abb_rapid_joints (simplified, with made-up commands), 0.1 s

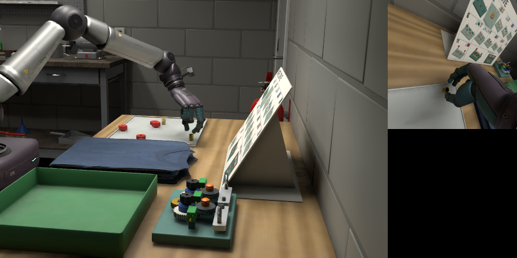R joints -53 50 -10 61 -32 67 95, 560 390 52, 0 0 -100, 81 -59 0, 24, tips 15 28 125, 24 67 125, 6 66 126, -10 40 66, -22 39 60. Torso joints 566. Base. Camera 733 -1094 412, -11 97 -24, 99 11 2
MoveAbsJ [-52.9,50.2,-9.6,61.1,-32.0,67.3,95.5], v10, fine, tool0;
g_MoveTo 23.8;
Set_thumb [15.3,27.6,124.6];
Set_index [24.2,66.5,125.0];
Set_middle [6.3,66.3,125.6];
Set_ring [-9.8,40.4,65.7];
Set_little [-21.7,39.4,59.6];
Set_torso [565.7];
Set_base [0.0,0.0,0.0];

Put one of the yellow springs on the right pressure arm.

MoveAbsJ [-53.0,51.2,-9.7,61.9,-32.2,65.7,96.1], v80, fine, tool0;
g_MoveTo 24.4;
Set_thumb [15.2,27.2,124.7];
Set_index [24.2,67.4,125.6];
Set_middle [6.2,66.4,125.5];
Set_ring [-9.8,40.4,65.3];
Set_little [-21.4,39.4,59.3];
